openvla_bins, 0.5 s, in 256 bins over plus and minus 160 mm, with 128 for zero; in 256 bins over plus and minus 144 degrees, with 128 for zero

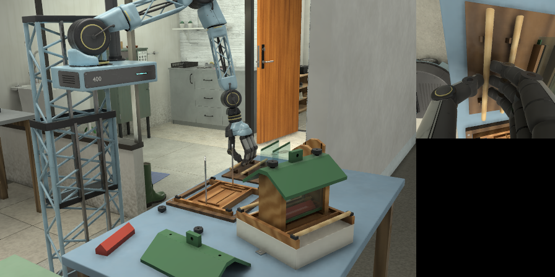R 156 95 1885, 20 97 13, 80 -9 -59, 5, tips 0 -14 175, 30 14 178, 0 14 178, -30 14 178. Base. Camera 609, -3 -97 -25

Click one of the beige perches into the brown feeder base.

128 123 126 128 128 128 0 128 128 128 128 128 128 128 128 128 128 128 128 128 128 128
